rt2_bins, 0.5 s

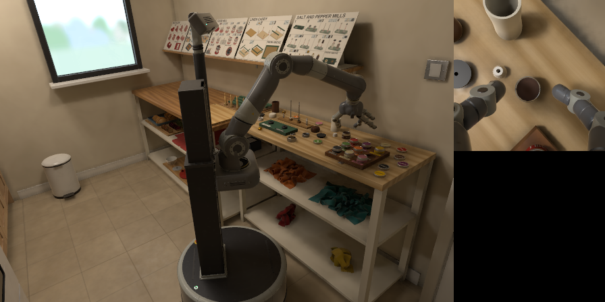R 681 225 83, 14 46 -87, 97 -26 2, 59, tips 0 -43 176, 30 125 157, 0 40 178, -30 125 157. Base. Camera 3 -1243 675, 2 91 -42, 100 -5 -8

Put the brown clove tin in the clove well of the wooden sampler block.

0 128 129 121 110 132 127 155 128 128 128 128 128 128 128 128 128 128 128 128 128 128 128
